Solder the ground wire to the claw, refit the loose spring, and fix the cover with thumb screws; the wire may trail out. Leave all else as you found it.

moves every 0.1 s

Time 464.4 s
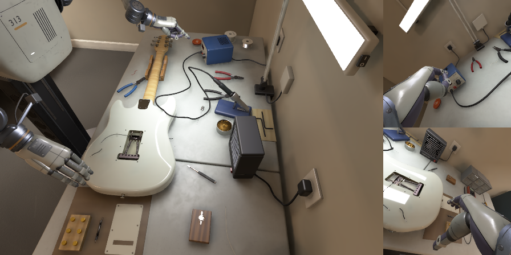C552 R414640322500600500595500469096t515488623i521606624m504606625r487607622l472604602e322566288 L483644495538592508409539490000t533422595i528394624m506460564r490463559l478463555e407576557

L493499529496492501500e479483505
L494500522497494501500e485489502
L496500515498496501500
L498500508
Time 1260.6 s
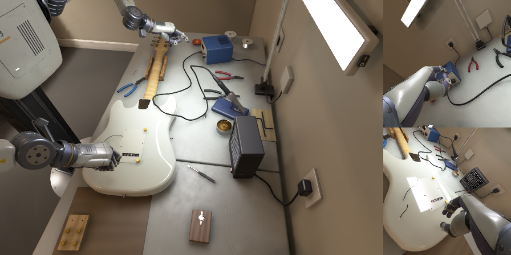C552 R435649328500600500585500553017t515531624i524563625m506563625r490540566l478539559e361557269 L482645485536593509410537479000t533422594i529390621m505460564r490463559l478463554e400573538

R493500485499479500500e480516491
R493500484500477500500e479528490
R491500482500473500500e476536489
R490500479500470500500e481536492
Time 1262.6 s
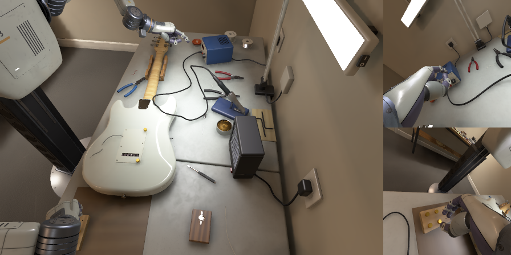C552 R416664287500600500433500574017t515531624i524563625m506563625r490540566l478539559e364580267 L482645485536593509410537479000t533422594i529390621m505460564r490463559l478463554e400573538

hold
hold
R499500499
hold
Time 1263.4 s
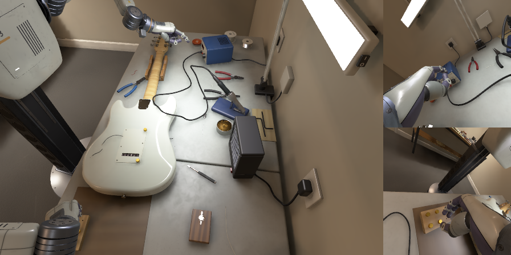C552 R416664287500600500433500574017t515531624i524563625m506563625r490540566l478539559e364580267 L482645485536593509410537479000t533422594i529390621m505460564r490463559l478463554e400573538

R502516499
R501513499
R500510500
R500509500
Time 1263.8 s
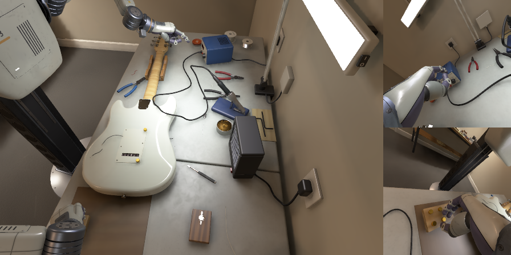C552 R416669287500600500433500574017t515531624i524563625m506563625r490540566l478539559e366583267 L482645485536593509410537479000t533422594i529390621m505460564r490463559l478463554e400573538

R500506500e503498501
Re503497501
hold
hold
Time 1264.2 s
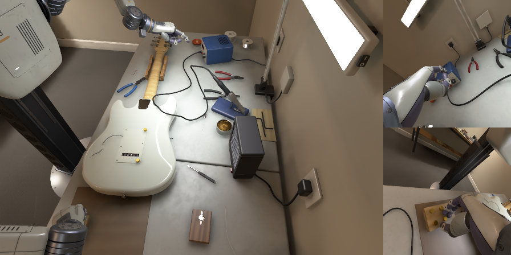C552 R416671287500600500433500574017t515531624i524563625m506563625r490540566l478539559e367582267 L482645485536593509410537479000t533422594i529390621m505460564r490463559l478463554e400573538

hold
Rt500505500i500496500m500495500
hold
Rt500505500i500496500m500495500
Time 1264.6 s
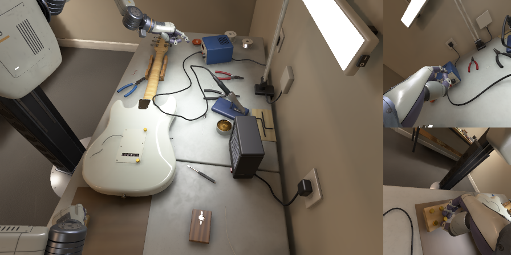C552 R416671287500600500433500574010t515534624i524560625m507559625r490540566l478539559e367582267 L482645485536593509410537479000t533422594i529390621m505460564r490463559l478463554e400573538

Rt500504500i500496500m500495500
Rt500502500i500496500m500495500
Rt500499500i500496500m500500499
Ri500495500
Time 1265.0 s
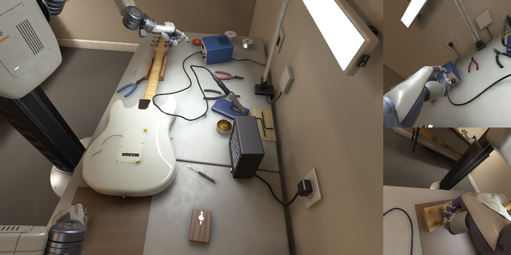C552 R416671287500600500433500574006t515535625i524556625m507557626r490540566l478539559e367582267 L482645485536593509410537479000t533422594i529390621m505460564r490463559l478463554e400573538

Ri500495500
Rt500505499i499500500m500498500
Rt501510497i499499498m499496499r500500498l501500499
Rt501508498i499500499r500500497l501500497
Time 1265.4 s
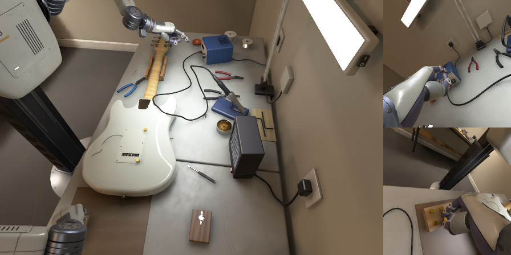C552 R416671287500600500433500574005t515536624i524555626m506557625r490540566l479539559e367582267 L482645485536593509410537479000t533422594i529390621m505460564r490463559l478463554e400573538

Ri499497499r500500497
Rt500507498i499496499m500495498r500500497l500500497
Ri499495498r500500497
Rr500500497l500500498
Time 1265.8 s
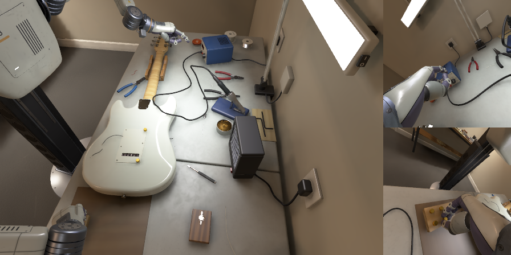C552 R416671287500600500433500574003t515537624i523554625m506557625r490540561l479539555e367582267 L482645485536593509410537479000t533422594i529390621m505460564r490463559l478463554e400573538

Ri499497499r500500497l501501498
hold
R500499500r500501498l500501498
R500492500
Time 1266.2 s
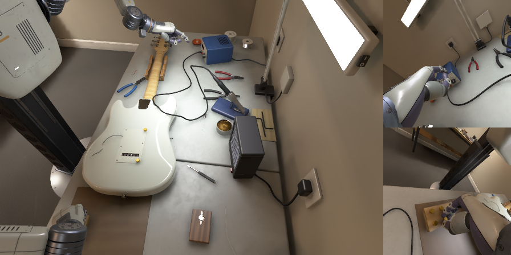C552 R416671287500600500433500574004t515537624i523555625m506557625r490540559l479540553e367582267 L482645485536593509410537479000t533422594i529390621m505460564r490463559l478463554e400573538

R500483501500498500500
R500472502500492500500r499501499l500501499
R501463505500486500500
R503455510500478500500
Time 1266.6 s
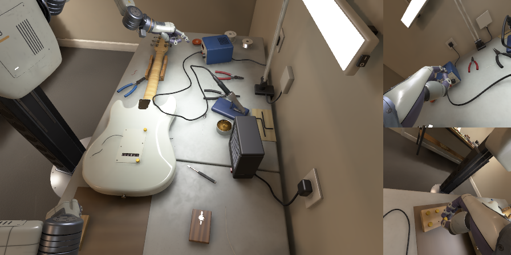C552 R416662287500600500427501568004t515537624i523555625m506557625r490541557l478541552e365579267 L482645485536593509410537479000t533422594i529390621m505460564r490463559l478463554e400573538

R505453518500473500500m500495498r500501499e511480504
R511465532500470500500t500509497i500496498e524482509
R516481544500470501500t500510497i499495498m500494497r500501499l500500499e538488515
R521494553500471501500r500501499e548493521
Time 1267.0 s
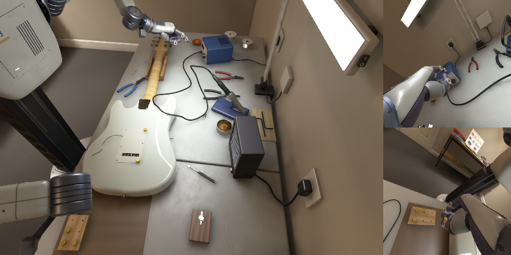C552 R420648298501600500407501538003t515537624i524554625m506557625r490542556l478542551e373573270 L482645485536593509410537479000t533422594i529390621m505460564r490463559l478463554e400573538

R522498555500472501500t500507498i499497499m500495498e550496525
R522500555500473500500e551497530
R521500555500473500500e549499533
R522500555500473500500e548499537
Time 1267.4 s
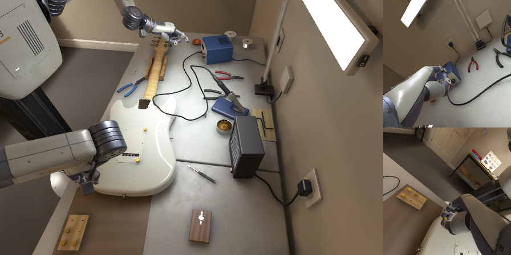C552 R428648318500600500400500503004t515537624i523554625m507557625r490543556l478542551e392572280 L482645485536593509410537479000t533422594i529390621m505460564r490463559l478463554e400573538

R521501555500473500500e546502540
R520507550500476500500e541505540
R516513544501480500500e534508537
R510518529501488499500e523510527
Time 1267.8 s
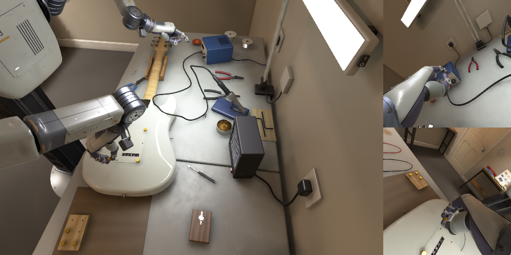C552 R436650337500600500404500471004t515537624i523554625m507557625r490543556l478542551e408573294 L482645485536593509410537479000t533422594i529390621m505460564r490463559l478463554e400573538

R505520514
R501514503500499499500
R500507500500500500500
hold
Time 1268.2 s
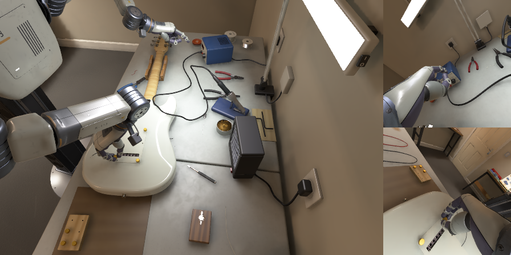C552 R437655340501600500406500467004t515537624i523554625m507557625r490543556l478542551e411576298 L482645485536593509410537479000t533422594i529390621m505460564r490463559l478463554e400573538

R500500500
hold
R500501499
R499503500
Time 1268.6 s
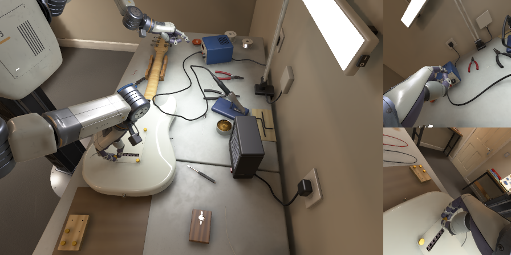C552 R437655340500600500406500467004t515537624i523554625m507557625r490543556l478542551e411576298 L482645485536593509410537479000t533422594i529390621m505460564r490463559l478463554e400573538

R498505500t499507498i500498499m499494497
R499506501
R499506500
R500505500
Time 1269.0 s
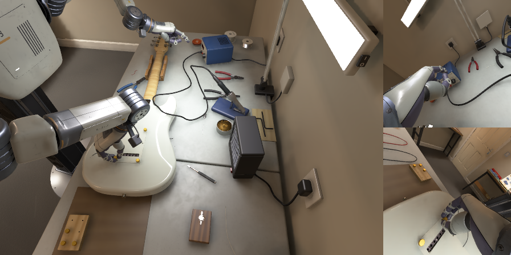C552 R437658341500600500406500467003t515537624i524554625m506556625r490543556l478542551e411578298 L482645485536593509410537479000t533422594i529390621m505460564r490463559l478463554e400573538

R500504500
R500503500
R500503500
R500500500
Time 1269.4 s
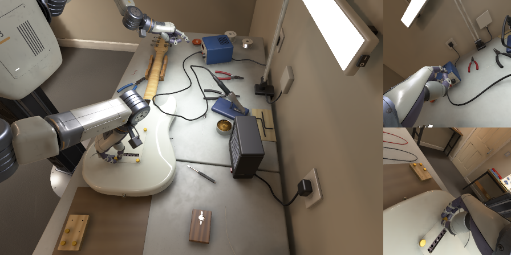C552 R437659340500600500406500467003t515537624i524554625m506556625r490543556l478542551e411578298 L482645485536593509410537479000t533422594i529390621m505460564r490463559l478463554e400573538

hold
hold
hold
hold
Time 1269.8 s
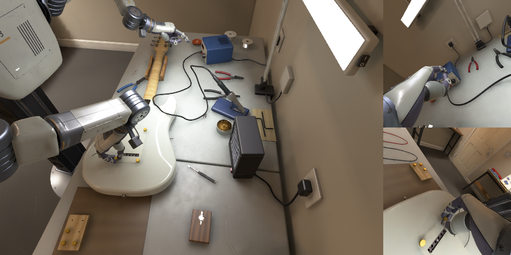C552 R437659340500600500406500467003t515537624i524554625m506556625r490543556l478542551e411578298 L482645485536593509410537479000t533422594i529390621m505460564r490463559l478463554e400573538

hold
R500501500500501500500
R500501500500505500500
R500501500500523500500m500494497
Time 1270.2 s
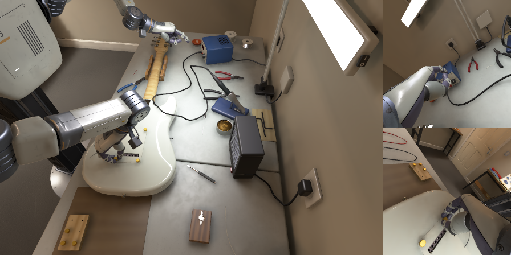C552 R437659340500600500405500468003t515537624i524554625m506556625r490543556l478542551e411578298 L482645485536593509410537479000t533422594i529390621m505460564r490463559l478463554e400573538

R500501500500543500500e487507483
R500501500500557500500
R500500500500559500500t500509497i499497499e473505470
R499501500501560500500t501510497m500493497
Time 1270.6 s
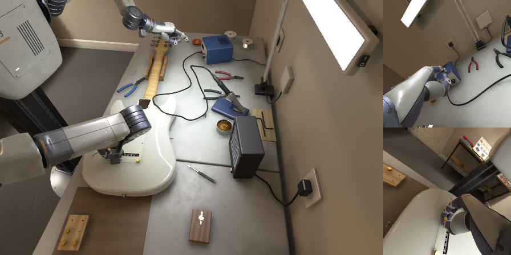C552 R437659340500600499405501530003t514537624i524554625m506556624r490543556l478542551e404581290 L482645485536593509410537479000t533422594i529390621m505460564r490463559l478463554e400573538

R499500500501560500500t501511496i499496499e465502467
R499500500501560500500t500509497i499497499
R500500500500559500500t501511497i499497499e457496468
R500500501500560499500t500507498i499498499m499494497
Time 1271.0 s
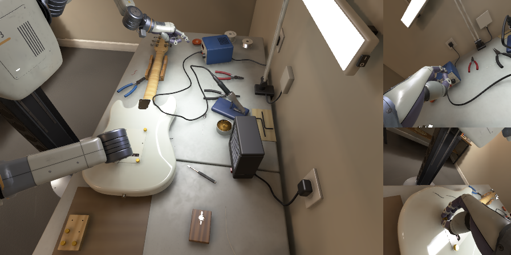C552 R436659340500600499452500588003t514537624i524553625m506556625r490543556l478542551e390582278 L482645485536593509410537479000t533422594i529390621m505460564r490463559l478463554e400574538

R500500501500560499500e457491474
R500500501501556499500e463486481
R501500501501552500500
R501501501501545500500t501508497
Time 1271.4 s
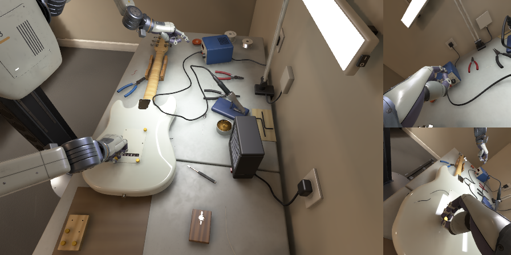C552 R436659341500600499523501597003t514537624i523554625m506556624r490543556l478542551e376577271 L482645485536593509410537479000t533422594i529390621m505460564r490463559l478463554e400573538

R501500501501538499500
R501500501501532499500t501510497i499497499m500494497e494486499
R501500501501529500500t501511497m500493497e490501496
R501500501501530501500t501508498i500498500m500495498e485521493
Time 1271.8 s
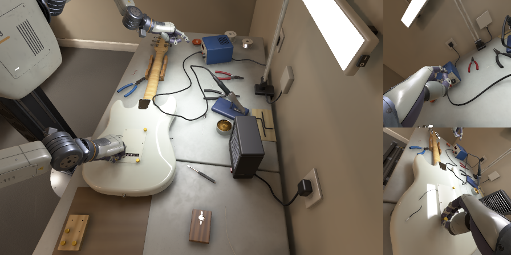C552 R436659341501600500563500578003t514537624i523553624m506555624r490543556l478542551e372572269 L482645485536593509410537479000t533422594i529390621m505460564r490463559l478463554e400573538

R500501501500534501500t501510497m500495498
R501501500500538500500t501512496m500494497
R501501500500543500500t502513496i499497499
R501500500500549500500t502512496
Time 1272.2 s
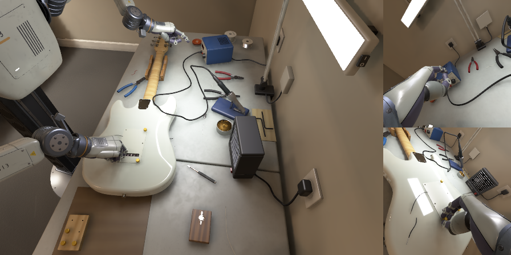C552 R436659341500600500591500542002t514537624i524553625m506556624r490543556l478542551e367583268 L482645485536593509410537479000t533422594i529390621m505460564r490463559l478463554e400573538

R502500501500555500500e524529511
R502501501499559500500m500492496
R502501500499561500500e549528527
R502500500499562500500
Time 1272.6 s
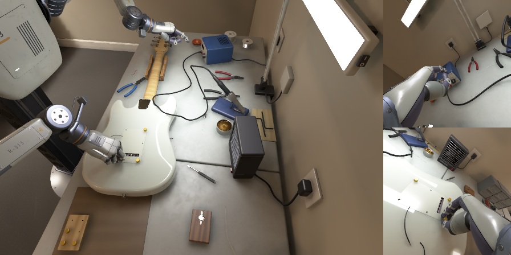C552 R436659341500600501596500472002t514537624i523553625m506556624r490543556l478542551e378593273 L482645485536593509410537479000t533422594i529390621m505460564r490463559l478463554e400573538

R502500500499562500500e551528538
R501501500499561501500e549518540
R501501500500561501500e548500539
R501500500500561502500e546483538
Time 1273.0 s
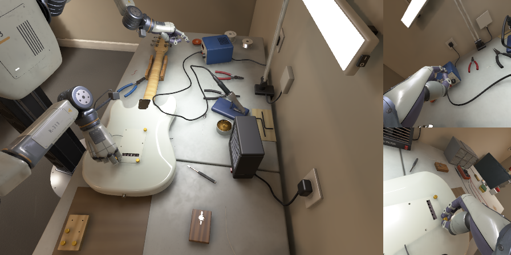C552 R437659341502600501548500413002t514537624i523552625m506556624r490543556l478542551e396600286 L482645485536593509410537479000t533422594i529390621m505460564r490463559l478463554e400573538

R501500500499554502500e537476530
R501500500499536502500
hold
hold
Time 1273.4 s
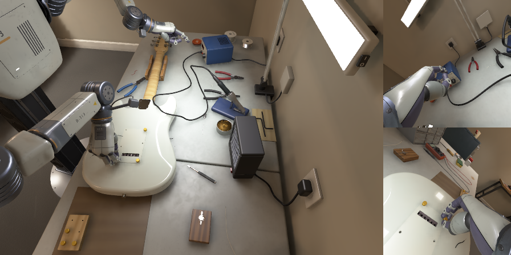C552 R437659341501600500501500400002t514537624i523553625m506556624r490543556l478542551e405594293 L482645485536593509410537479000t533422594i529390621m505460564r490463559l478463554e400573538

Rt504512497
Rt503511497m499493497
Rt501505499i500499500m500497499e503493502
R500500500499499501500t499499500i500501500m500501500
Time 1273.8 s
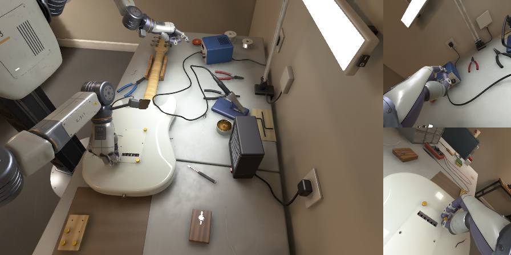C552 R437659341501600500500500400003t514537624i524553625m506556625r490543556l478542551e406593294 L482645485536593509410537479000t533422594i529390621m505460564r490463559l478463554e400573538

R500500500499498501500t500497500i500502500m501503500e504489502
R500500500500496501500t500496500i500505500m500504500e503489502
R500500500500481501500t501495499i500509500m500506500r500499502l500499501e502471497
R499500500500460501500t501497500m500505500r500498506l501498505e495465490
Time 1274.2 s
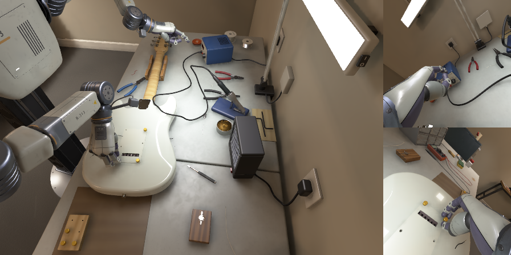C552 R437659341501600500508500400012t514533624i524558625m506561625r490543556l478541551e407588294 L482645485536593509410537479000t533422594i529390621m505460564r490463559l478463554e400573538

R499500499500443500500m500502500r500499505l500499504
R499500499500438500500r500499503l500499503
R499500499500436500500r500500502l500500502
R499499500500436500500m500500501r500500502
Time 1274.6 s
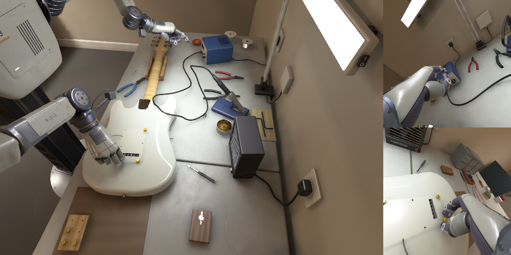C552 R437659341500600500574500433017t515531625i524563625m506563625r490541562l478540556e398577285 L482645485536593509410537479000t533422594i529390621m505460564r490463559l478463554e400573538

R499499500500436500500r500500502l501500502e445489461
R499499500500436499500r500500502
R500500499500436499500r500500502l500500502e452480474
R500500499501436500500r500500502l500500502
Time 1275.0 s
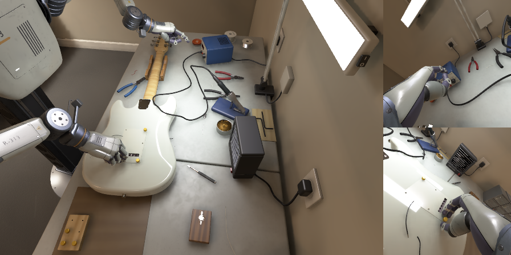C552 R436659341500600499600500510017t515531625i524563625m506563626r490541564l478540558e379572273 L482645485536593509410537479000t533422594i529390621m505460564r490463559l478463554e400573538

R501499499501449500500
R502498499501465499500r500499501
R502499499501480499500
R501500498500484500500e509481510
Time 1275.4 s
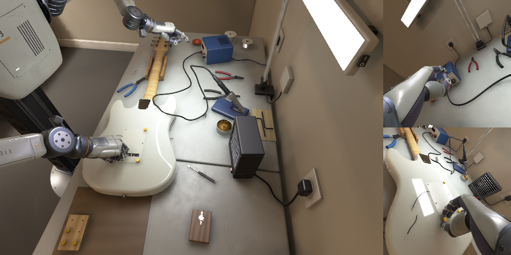C552 R436659341501600500581500558017t515531625i524563625m506563626r490540566l478539559e378560274 L482645485536593509410537479000t533422594i529390621m505460564r490463559l478463554e400573538

R501501498500485501500e507488507
R501500499500485500500e503495503
R501500500500485500500e502499501
R500500500500485500500e501501500
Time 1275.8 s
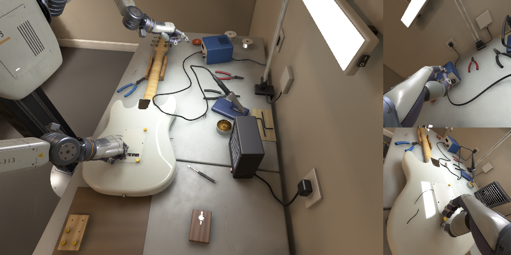C552 R437659341500600500569500573017t515531625i524563625m506563626r490540566l478539559e380557276 L482645485536593509410537479000t533422594i529390621m505460564r490463559l478463554e400573538

R501500500500483500500
R501500501500478500500
R500500500500473500500e485549483
R499500499500471500500e488547487
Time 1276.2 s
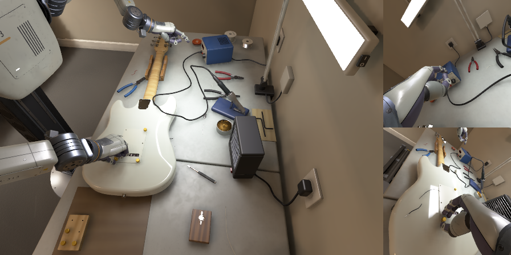C552 R437659341500600499548501588017t515531625i524563625m506563626r490540566l478539559e377567272 L482645485536593509410537479000t533422594i529390621m505460564r490463559l478463554e400573538

R499500499500469500500e496542494
R500500500500460500500
R501500500500448500500e527522513
R501500500500440500500
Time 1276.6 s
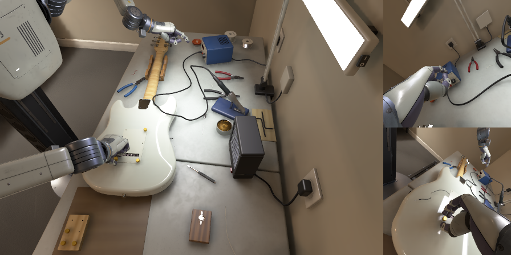C552 R437659340500600499500501600017t515531625i524563625m506563626r490540566l478539559e379580272 L482645485536593509410537479000t533422594i529390621m505460564r490463559l478463554e400573538

R501500501500436500500e548507529
R500501501500436500500
R501500501500435500500e545500535
R500500500499436500500
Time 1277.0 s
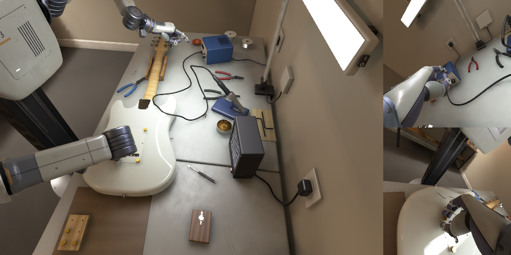C552 R437659341501600501427500569017t515531625i524563625m506563626r490540566l478539559e396583283 L482645485536593509410537479000t533422594i529390621m505460564r490463559l478463554e400573538

R501500500499435500500e539492537
R500502500498435500500e534488536
R501501500498435499500e529483534
R501499500498435499500
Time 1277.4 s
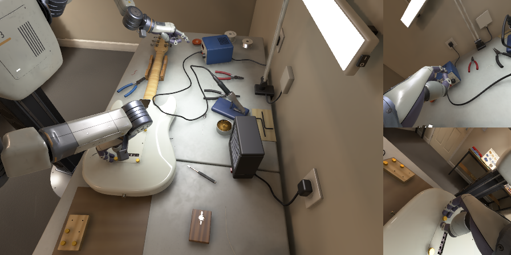C552 R437659341500600501400500494017t515531625i524563625m506563626r490540566l478539559e409579295 L482645485536593509410537479000t533422594i529390621m505460564r490463559l478463554e400573538

R500500499499438500500e517486524
R500500499499457500500
R500500499499479500500
R500500500
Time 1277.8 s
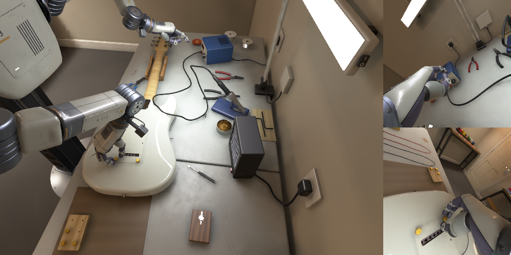C552 R437659341500600500421500439017t515531625i524563625m506563626r490540566l478539559e413575301 L482645485536593509410537479000t533422594i529390621m505460564r490463559l478463554e400573538

hold
R500500500500500500500
hold
hold
